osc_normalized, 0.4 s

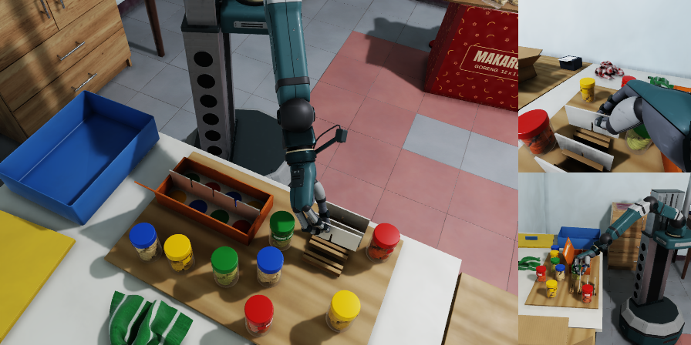R 261 -783 883, 53 -32 -78, -43 -90 8, 0, tips 15 40 124, 21 53 125, 4 54 125. Base. Camera 150 -1235 1632, -4 61 -79, 100 6 0

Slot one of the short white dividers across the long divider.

[-0.261, 0.129, 0.432, -0.006, 0.000, -0.085, 1.00, 0.000, 0.000, 0.000, 0.000, 0.000, 0.000, 0.000, 0.000, 0.000, 0.000, 0.000, 0.000]
